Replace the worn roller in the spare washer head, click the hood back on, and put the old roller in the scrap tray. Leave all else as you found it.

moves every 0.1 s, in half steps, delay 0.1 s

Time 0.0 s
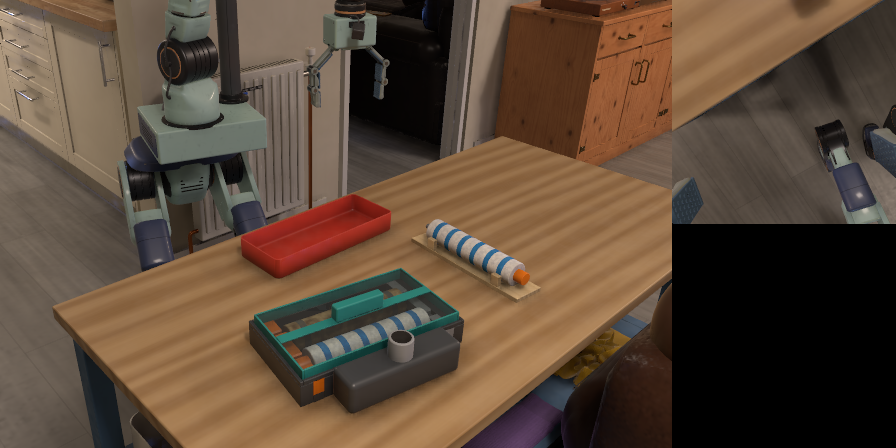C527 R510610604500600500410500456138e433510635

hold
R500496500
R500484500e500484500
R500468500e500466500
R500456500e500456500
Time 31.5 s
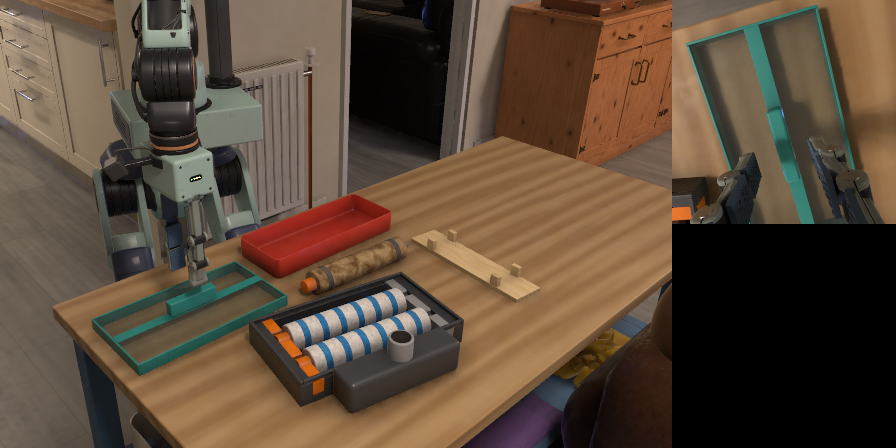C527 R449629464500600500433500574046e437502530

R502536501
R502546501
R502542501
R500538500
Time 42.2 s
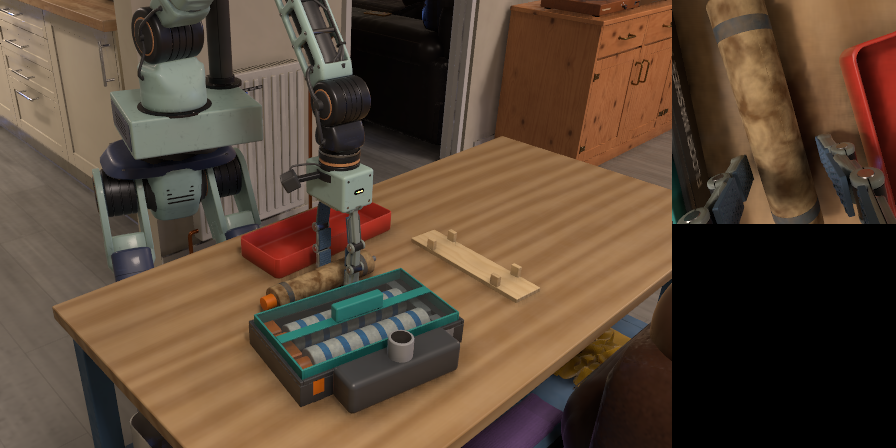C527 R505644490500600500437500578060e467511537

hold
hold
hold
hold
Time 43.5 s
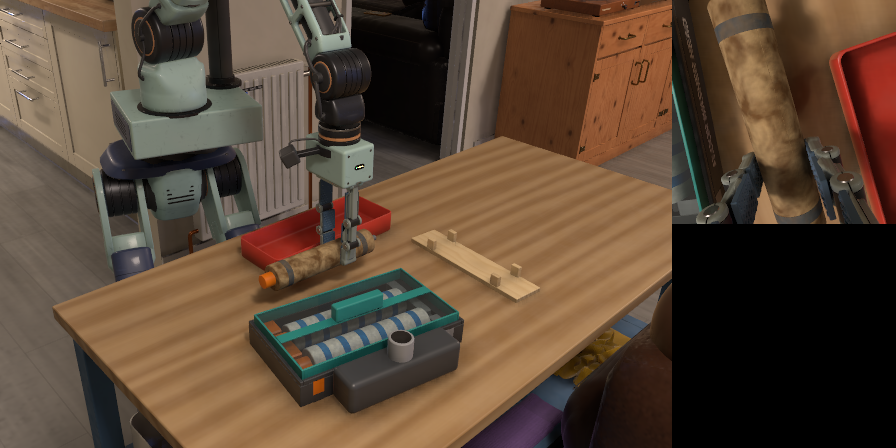C527 R505632491500600500437500578040e463504542

R482454566500496500500
R479476589501496503500
R476492601501496503500
R475500598502496501500
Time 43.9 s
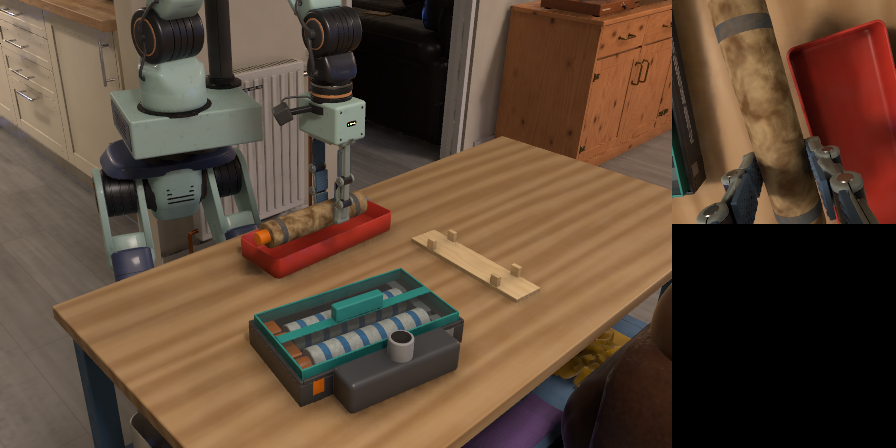C527 R501622504500600499435501576040e456494554

R476514585502496501500
R483528569502496501500
R491538542
R496538518
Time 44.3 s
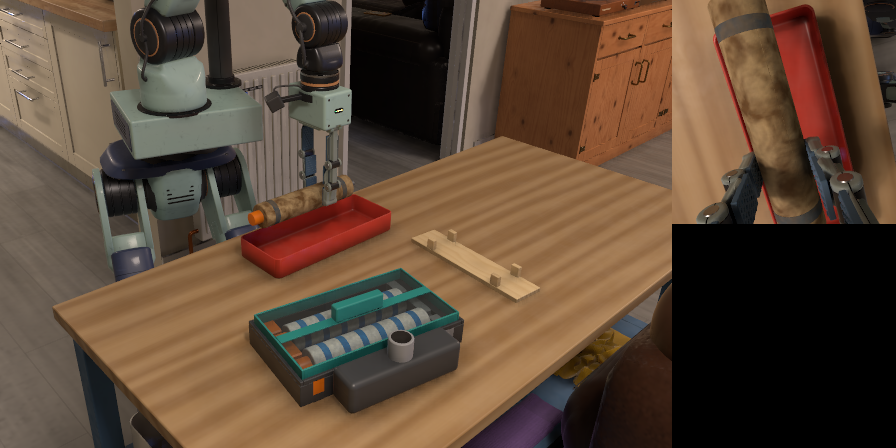C527 R496623521500600500433500575040e451490562

R498524504
hold
hold
hold
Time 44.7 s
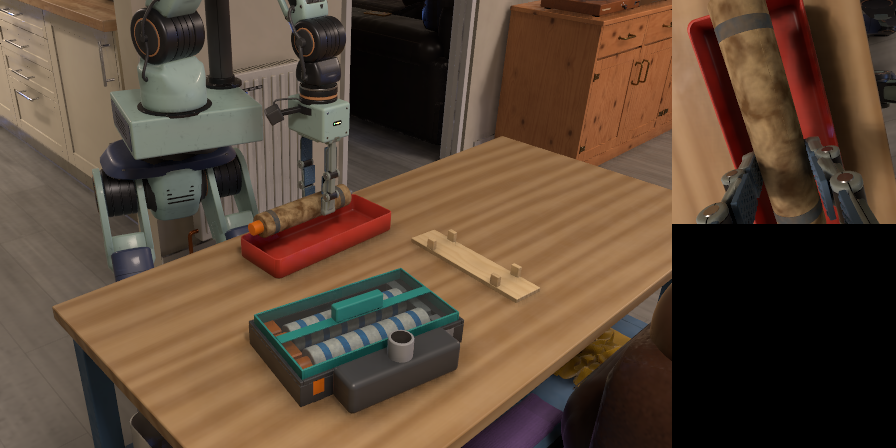C527 R496630525500600500433500574040e454491561

R512506512
R527514523
R532526527
R529536524
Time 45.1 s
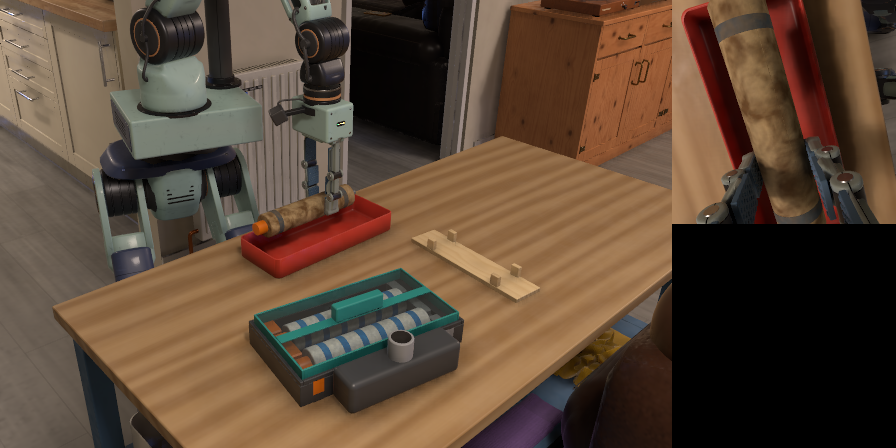C527 R498631527500600500433500574040e456492561

R518546514501500498500
R507548505
R500538500
R500528500
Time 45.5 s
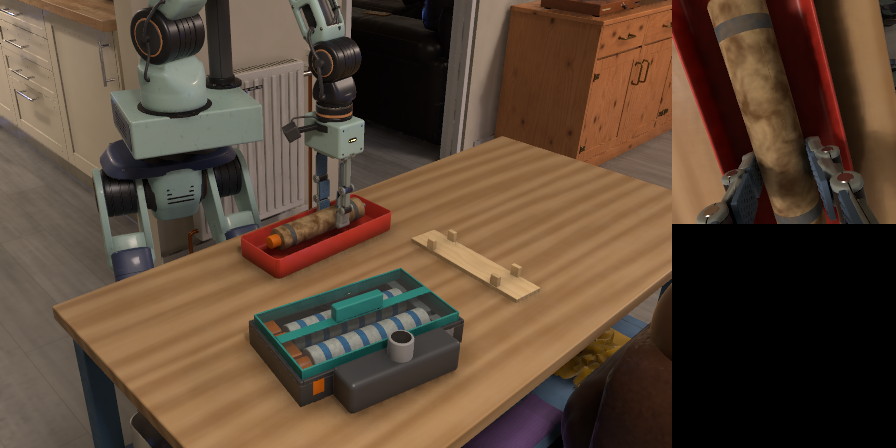C527 R502639530500600500433500574040e463497558

R500514500
hold
hold
R500508500500500500512
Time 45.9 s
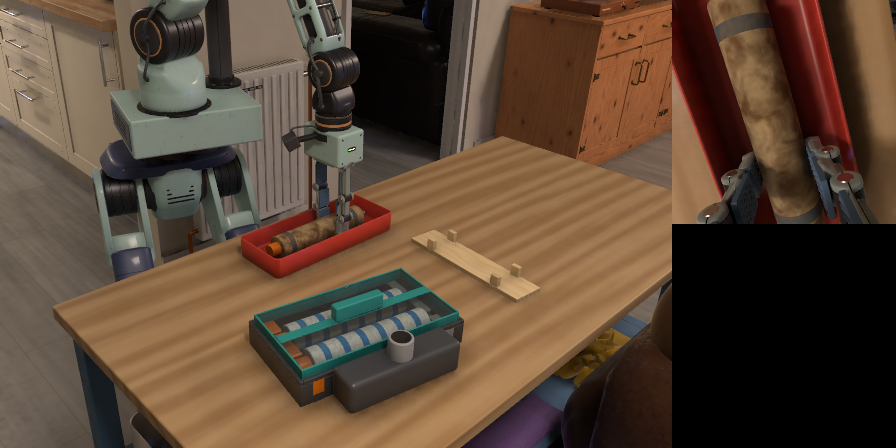C527 R502643531500600500433500574040e465498557

hold
hold
hold
hold
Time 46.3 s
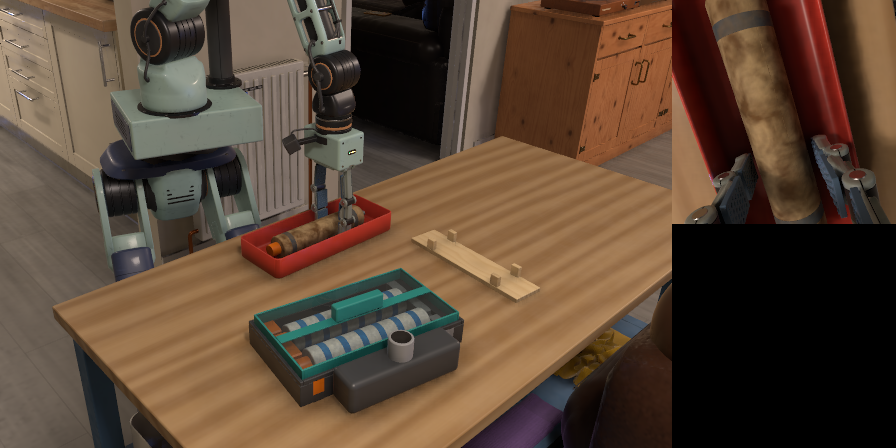C527 R502645530500600500433500574052e466499557

R500498500
hold
hold
hold
R500480500
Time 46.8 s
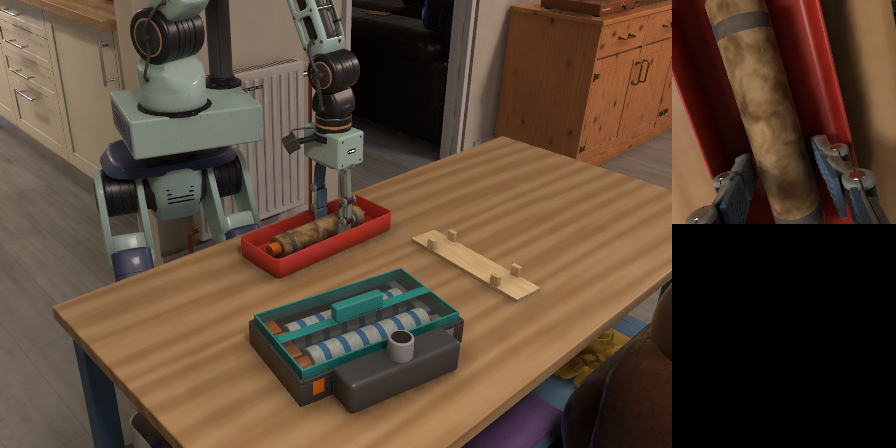C527 R502644531500600500433500574052e466499557

R500458500
R500434500
R499420502500500500538
R494412504
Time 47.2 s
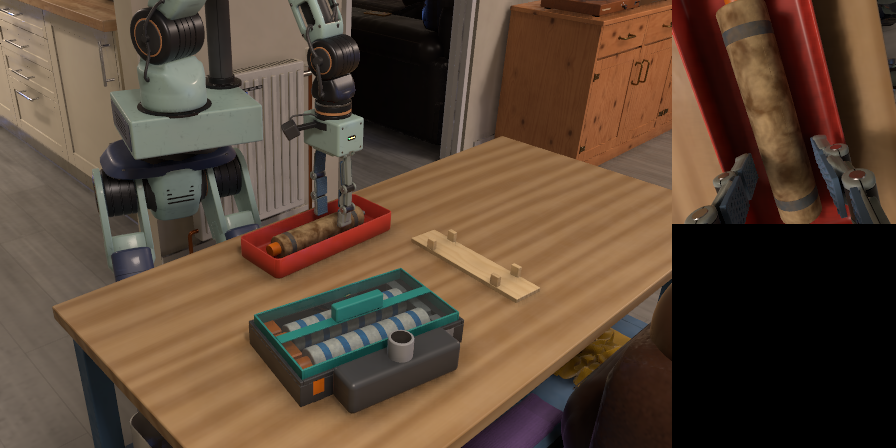C527 R502638531501600500433500574052e461494560

R487412510
R478414515
R470420519501500503500
R470436518
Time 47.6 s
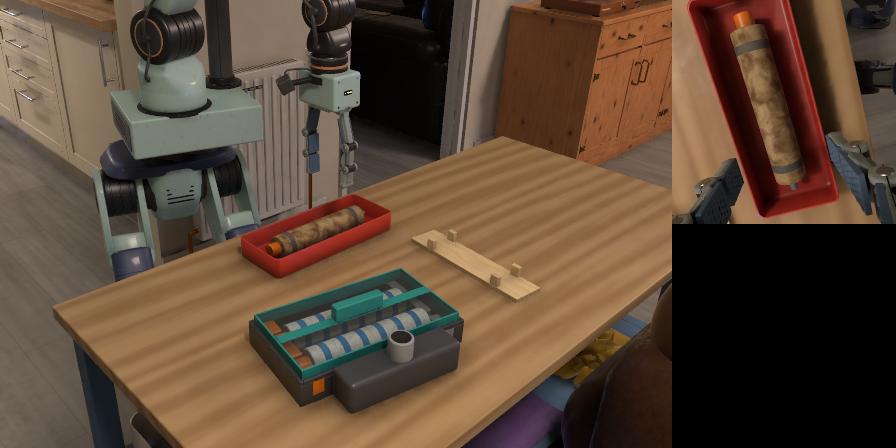C527 R500619532501600500433501574078e447486570

R478458515
R490480509
hold
hold
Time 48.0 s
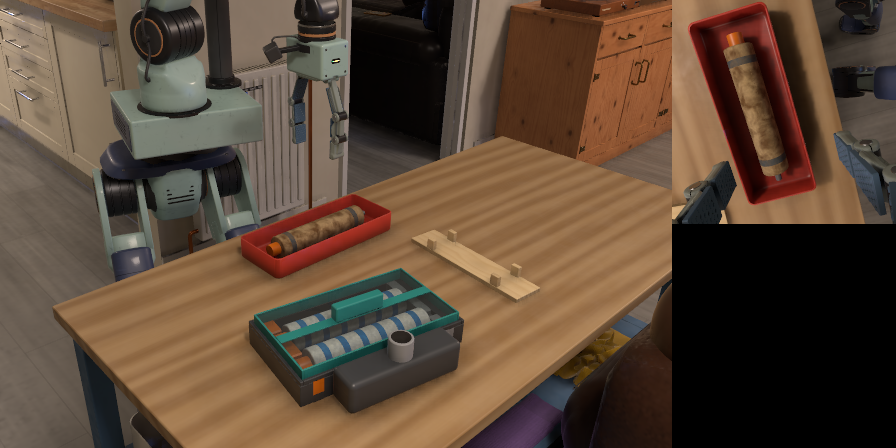C527 R495607535501600500433500574090e437483575

hold
hold
hold
hold
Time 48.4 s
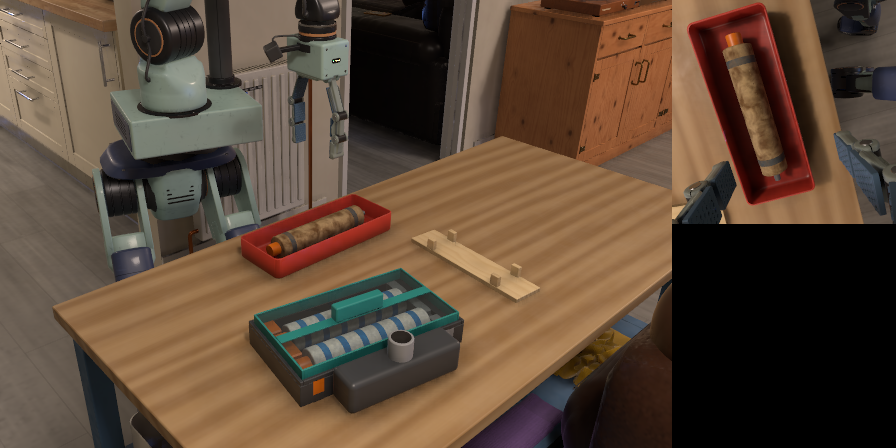C527 R495607536500600500433500574090e438483575

hold
hold
hold
hold
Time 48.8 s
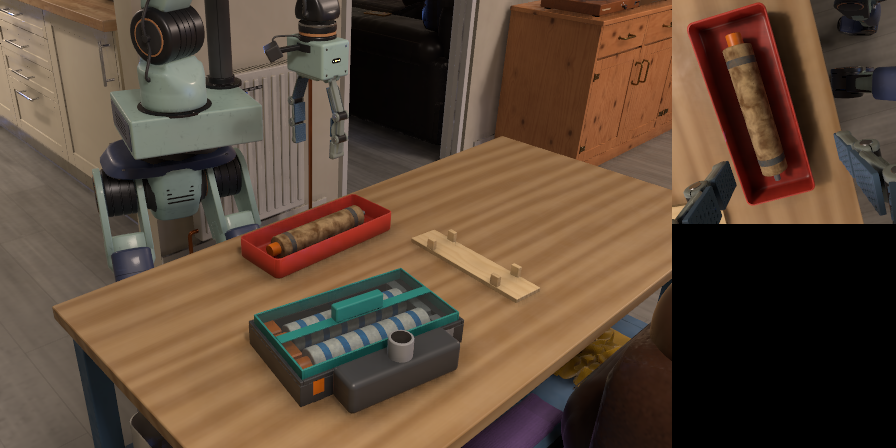C527 R495607536500600500433500574090e438483575

hold
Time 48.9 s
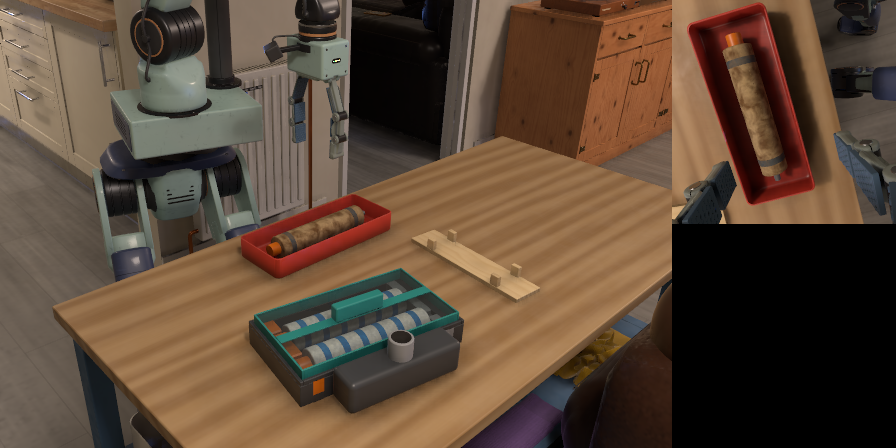C527 R495607535500600500433500574090e438483575

hold
hold
hold
hold
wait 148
done
